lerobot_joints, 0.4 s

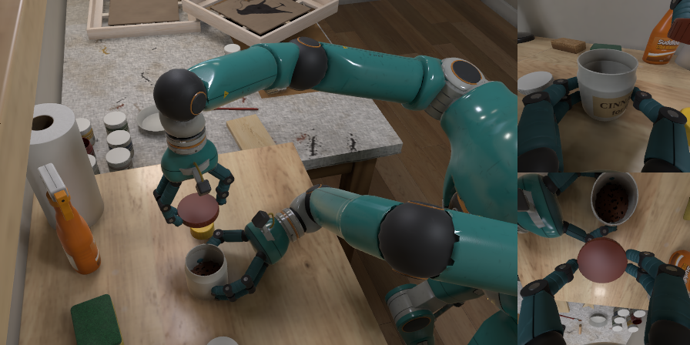R joints 130 41 -70 51 -84 107 -151, 638 -110 118, -1 0 -100, 98 19 -1, 66, tips 0 -45 145, 12 38 147, -12 39 147. L joints 140 19 -116 95 -137 93 43, 633 -27 29, 94 25 -24, 26 -97 0, 64, tips 0 43 145, 12 -38 146, -12 -37 146. Torso joints 349. Camera 677 443 743, -18 -68 -70, -97 25 1
{"right_j1.pos": 129.8, "right_j2.pos": 40.9, "right_j3.pos": -70.4, "right_j4.pos": 50.9, "right_j5.pos": -83.9, "right_j6.pos": 106.6, "right_j7.pos": -150.6, "right_grip.pos": 53, "right_thumb_x.pos": 0.0, "right_thumb_y.pos": -44.9, "right_thumb_z.pos": 145.3, "right_index_x.pos": 11.5, "right_index_y.pos": 38.4, "right_index_z.pos": 146.5, "right_middle_x.pos": -11.5, "right_middle_y.pos": 38.8, "right_middle_z.pos": 146.5, "left_j1.pos": 139.8, "left_j2.pos": 19.0, "left_j3.pos": -116.4, "left_j4.pos": 95.0, "left_j5.pos": -137.5, "left_j6.pos": 93.2, "left_j7.pos": 43.3, "left_grip.pos": 51, "left_thumb_x.pos": 0.0, "left_thumb_y.pos": 43.4, "left_thumb_z.pos": 145.0, "left_index_x.pos": 11.5, "left_index_y.pos": -38.2, "left_index_z.pos": 146.5, "left_middle_x.pos": -11.5, "left_middle_y.pos": -37.0, "left_middle_z.pos": 146.5, "t1.pos": 349.3}

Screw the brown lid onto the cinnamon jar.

{"right_j1.pos": 132.1, "right_j2.pos": 30.9, "right_j3.pos": -72.1, "right_j4.pos": 33.7, "right_j5.pos": -86.7, "right_j6.pos": 105.3, "right_j7.pos": -169.5, "right_grip.pos": 41, "right_thumb_x.pos": 0.0, "right_thumb_y.pos": -33.9, "right_thumb_z.pos": 144.6, "right_index_x.pos": 11.5, "right_index_y.pos": 28.8, "right_index_z.pos": 145.5, "right_middle_x.pos": -11.5, "right_middle_y.pos": 29.1, "right_middle_z.pos": 145.5, "left_j1.pos": 139.8, "left_j2.pos": 19.0, "left_j3.pos": -116.4, "left_j4.pos": 94.9, "left_j5.pos": -137.5, "left_j6.pos": 93.2, "left_j7.pos": 43.3, "left_grip.pos": 39, "left_thumb_x.pos": 0.0, "left_thumb_y.pos": 9.2, "left_thumb_z.pos": 136.8, "left_index_x.pos": 11.5, "left_index_y.pos": -10.2, "left_index_z.pos": 139.5, "left_middle_x.pos": -11.5, "left_middle_y.pos": -9.5, "left_middle_z.pos": 139.5, "t1.pos": 349.3}
